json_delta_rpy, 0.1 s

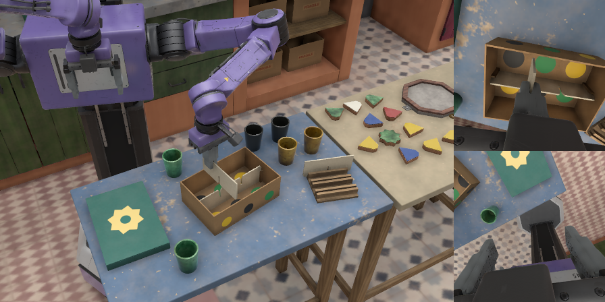R 355 49 346, 0 0 -100, 0 -100 0, 94. L 432 305 138, 0 0 -100, -49 87 0, 2. Base. Camera 1323 226 1010, -72 10 -68, 14 99 -1

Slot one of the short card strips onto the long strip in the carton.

{"left": {"position": {"x": 0.2, "y": 0.0, "z": -4.0}, "grip": 0.00}}
